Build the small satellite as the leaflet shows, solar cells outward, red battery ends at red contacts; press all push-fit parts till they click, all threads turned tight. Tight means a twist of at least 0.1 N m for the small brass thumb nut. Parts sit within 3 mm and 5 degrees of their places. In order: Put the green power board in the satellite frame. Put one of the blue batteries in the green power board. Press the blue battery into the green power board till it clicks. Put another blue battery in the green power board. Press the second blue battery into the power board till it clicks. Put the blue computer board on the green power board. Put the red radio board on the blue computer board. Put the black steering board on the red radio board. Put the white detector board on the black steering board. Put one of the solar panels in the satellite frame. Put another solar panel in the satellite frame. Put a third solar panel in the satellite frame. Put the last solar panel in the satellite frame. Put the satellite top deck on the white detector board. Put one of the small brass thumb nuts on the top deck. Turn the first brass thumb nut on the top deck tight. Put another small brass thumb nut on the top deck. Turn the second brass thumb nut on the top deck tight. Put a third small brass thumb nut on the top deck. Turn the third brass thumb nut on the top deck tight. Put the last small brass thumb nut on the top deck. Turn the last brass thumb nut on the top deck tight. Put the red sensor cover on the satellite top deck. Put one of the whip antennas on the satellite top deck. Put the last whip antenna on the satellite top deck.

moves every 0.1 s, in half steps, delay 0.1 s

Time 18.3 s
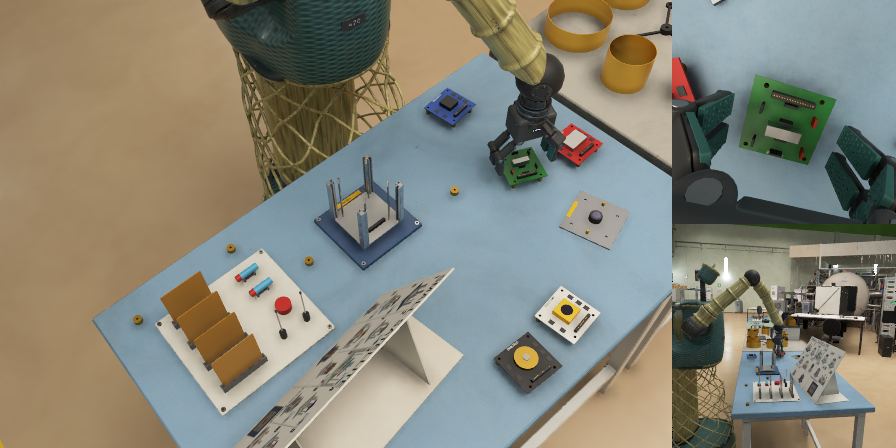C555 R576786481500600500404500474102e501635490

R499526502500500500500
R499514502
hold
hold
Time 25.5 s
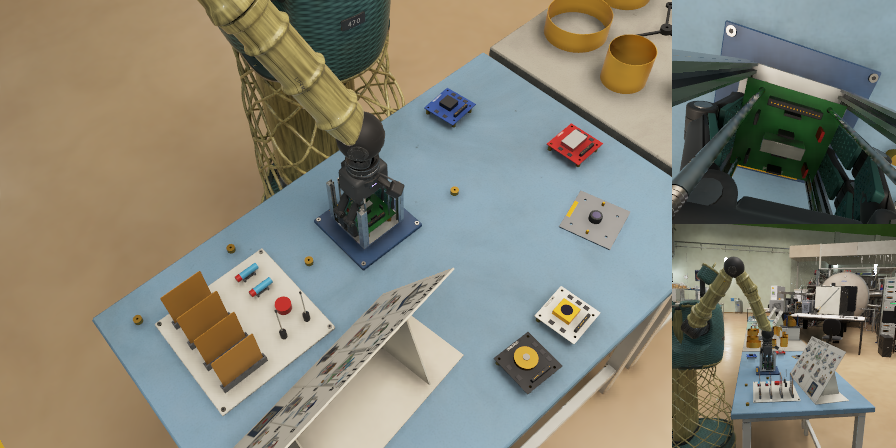C555 R494784451500600500423500436083e431625466

R500496500
hold
hold
R500500500500500500500
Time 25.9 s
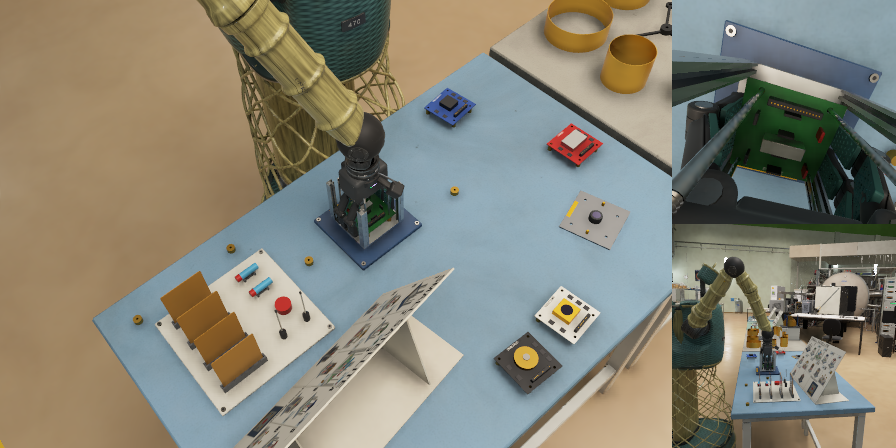C555 R494784451500600501423500436082e431625466

hold
hold
hold
R500500500500500500510
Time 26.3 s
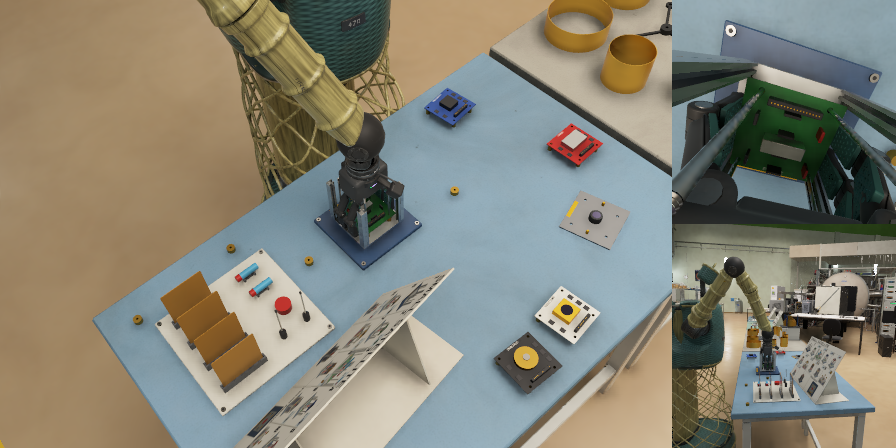C555 R494784451500600501423500436083e431625466

hold
hold
hold
hold
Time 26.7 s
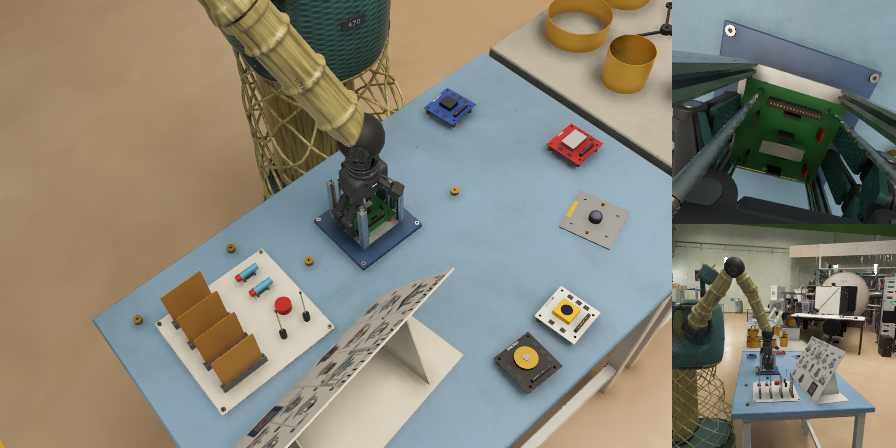C555 R494785451500600501423500436093e431625466

hold
R499474502501500498469
R499446502
R499416502e430474532
R499386502e412468544
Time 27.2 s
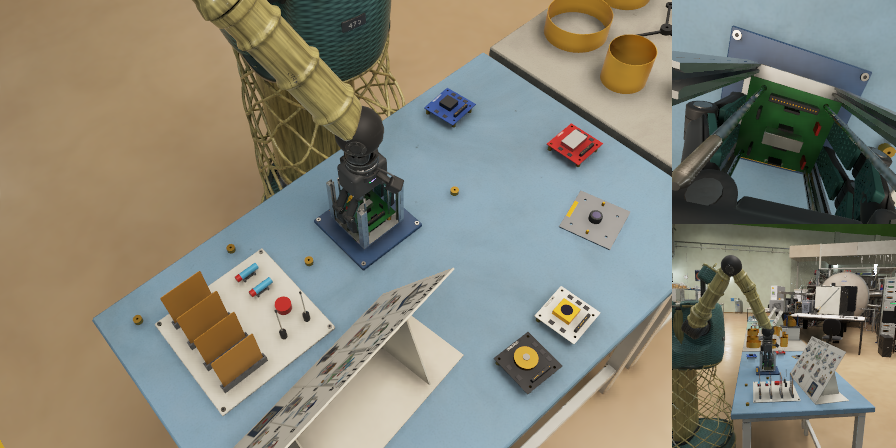C555 R494775451501600501423501436083e422622470

R499376502e411470548
R497374498e413472552
R480380484500500500500e410482550
R458396466e406494542
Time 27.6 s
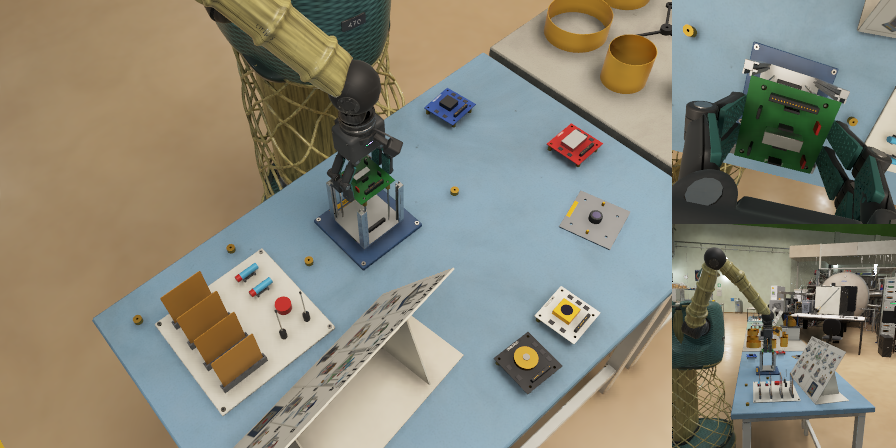C555 R493748451502600501423502436080e402616480

R424448438494500501500e412508527
R397516417492498502500e425524504
R387560411491496503500e437532493
R507504497501500498500e509496501 B500500500
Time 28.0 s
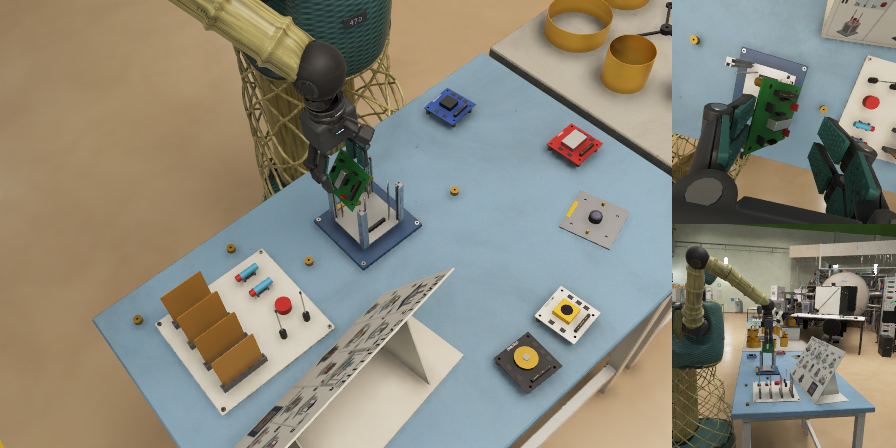C555 R476743437506600501422505437062e381622482

hold
R552464538
R525500520
hold
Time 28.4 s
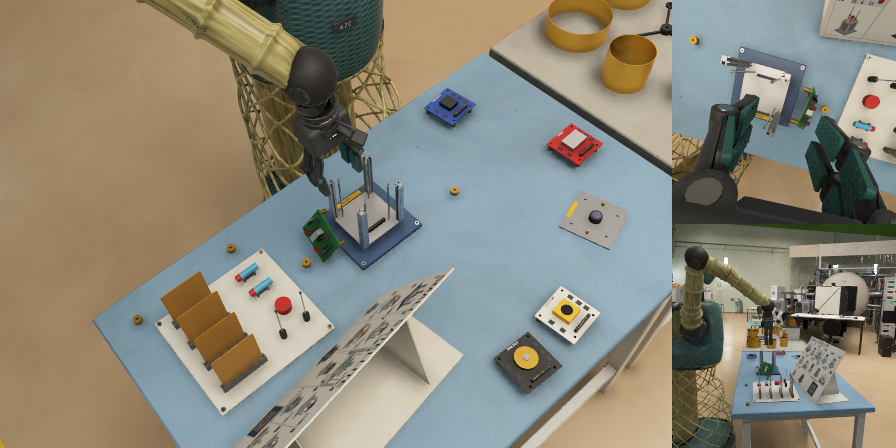C555 R483737441508600502422508438062e388618484

R509502501
hold
R475504490
R476508489
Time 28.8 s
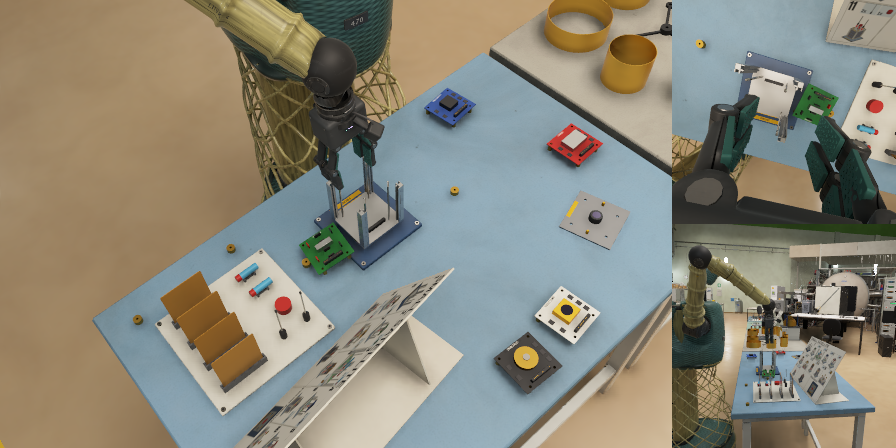C555 R486736443507600501422506437062e387618484

hold
R513496506499500502538
R510498507498490503500
R500504500499478502500
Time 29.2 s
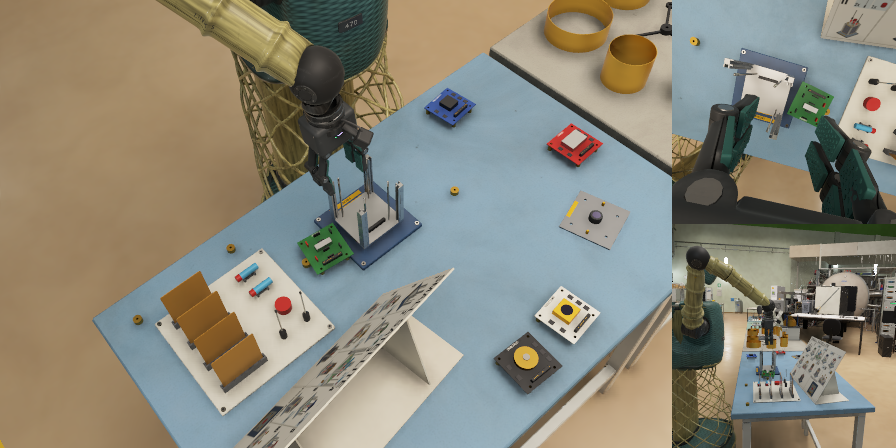C555 R485737442506600502424506435075e386619483

R486510488502462501500
R475516480502446501500e461548461
R478516483502434501500
R487512487502426501500
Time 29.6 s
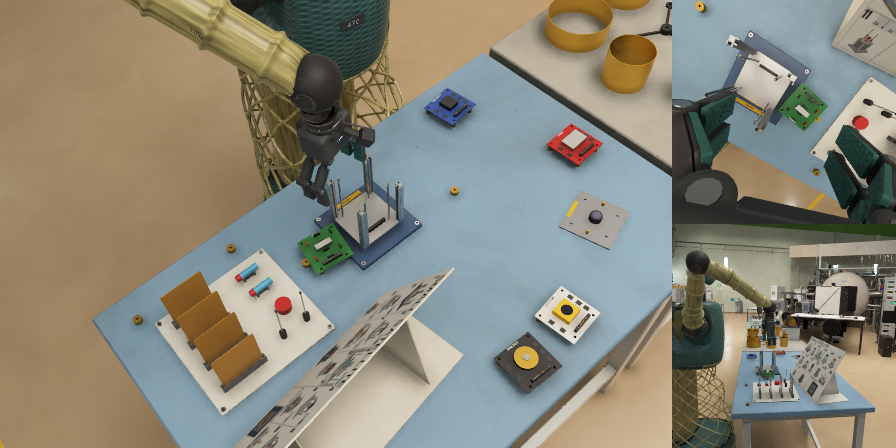C555 R481739439505600504447506415100e381625478

R488514489502424501500
R483520486502424501500e468558461
R476534481503424499500e473562458
R477554480506424499500e480562455
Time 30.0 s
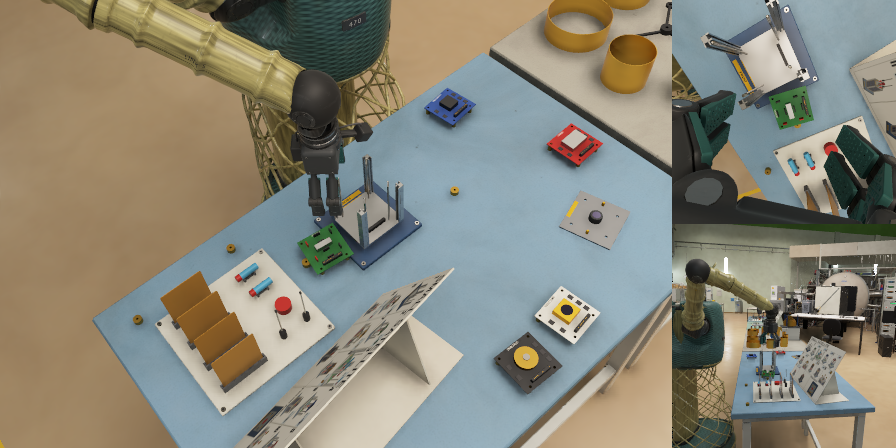C555 R477744436501600508509508401100e372640468

R484580484506434499500e493562454
R490604490504446498500e506560453
R492612494501464498500e513550456
R493602495500482500500e519540462
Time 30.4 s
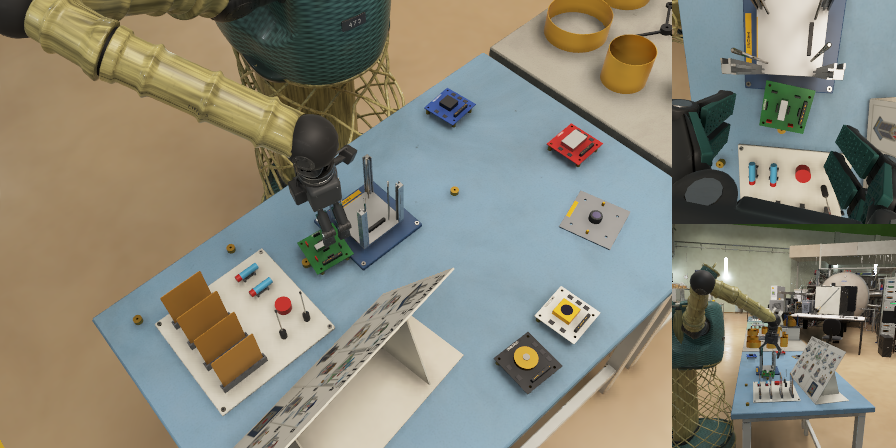C555 R474765433498599512548511413100e373653458

R497580501500494500500
R501554503
R502528501498500499500
hold
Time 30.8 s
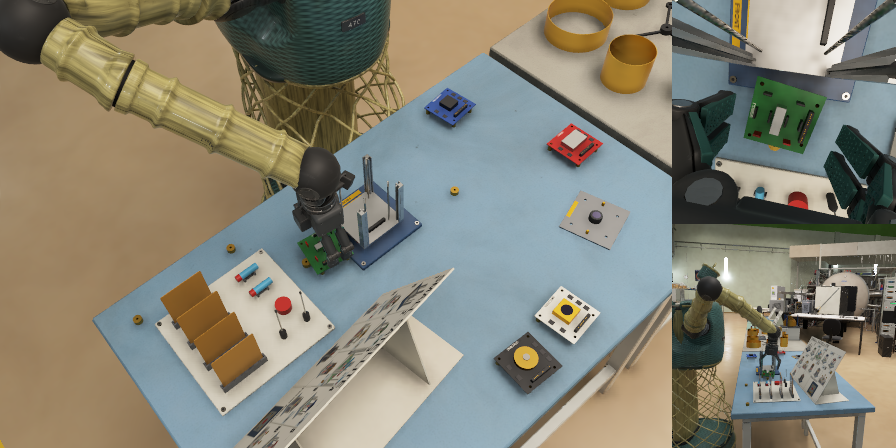C555 R474777433498599512551511415100e376657453

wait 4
R502500501
hold
hold
R498512503499500497500
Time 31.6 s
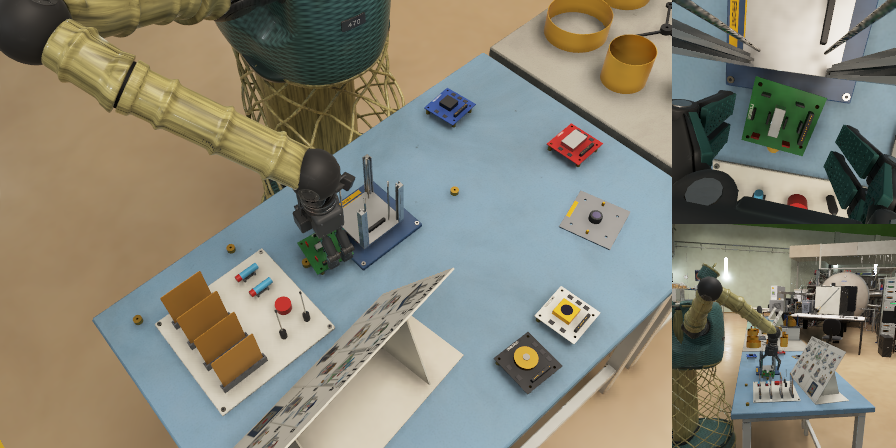C555 R474778433498599511551511415100e376657453

R495526507499500494500
R494536505
R497538505499500497500
R499534504e503516488
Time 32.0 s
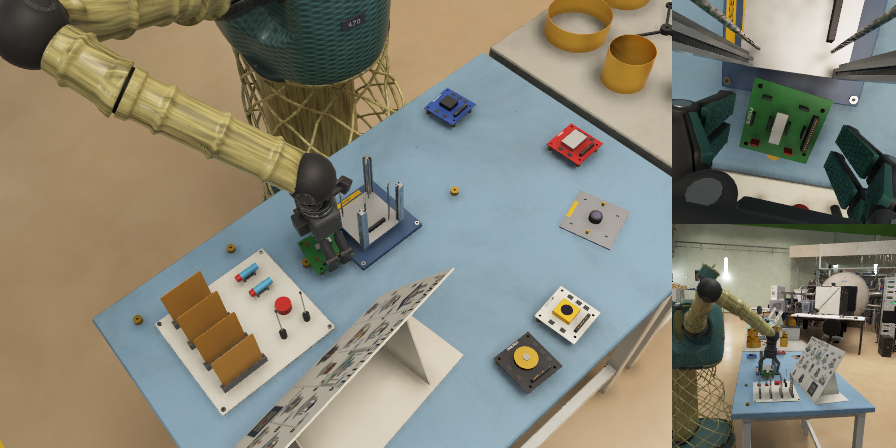C555 R473784433500599511551509415100e376660452

R501526506e504514491
R501514503e503508495
hold
hold
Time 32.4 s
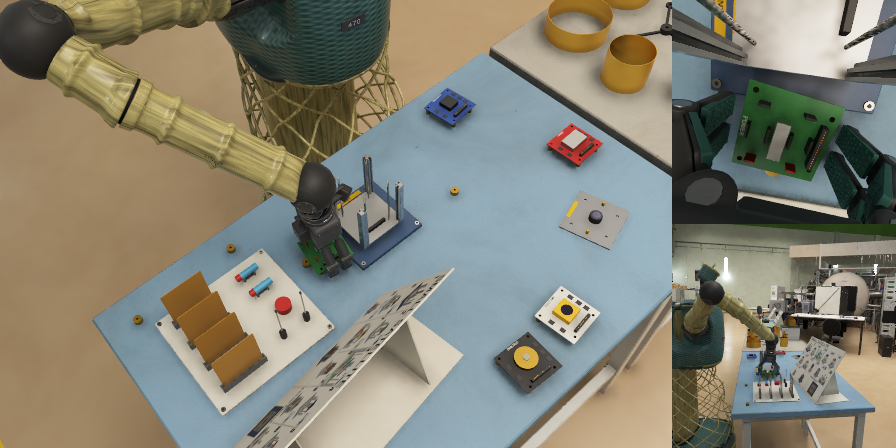C555 R473789434501599511551509415100e376662450

R501500503500500500460
R501500503500500500460
R500500500500500500460
R500500500500500500460
